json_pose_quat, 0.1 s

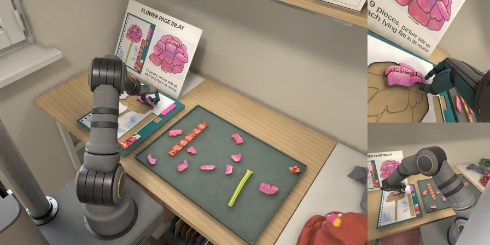R 489 257 30, 11 -6 -99, 84 -52 13, 7, tips 12 25 105, 13 54 105, 6 37 61. Base. Camera -141 -419 845, 55 44 -71, 64 -77 1
{"arm": {"position": [0.489, 0.257, 0.030], "rotation": [0.054, 0.872, 0.485, 0.036], "gripper": 0.007, "thumb": [0.012, 0.025, 0.105], "index": [0.013, 0.054, 0.105], "middle": [0.006, 0.037, 0.061]}, "base": [0.000, 0.000, 0.000]}

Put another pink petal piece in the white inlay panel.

{"arm": {"position": [0.488, 0.252, 0.042], "rotation": [0.056, 0.878, 0.474, 0.031], "gripper": 0.008, "thumb": [0.013, 0.026, 0.105], "index": [0.013, 0.053, 0.105], "middle": [0.006, 0.037, 0.062]}}
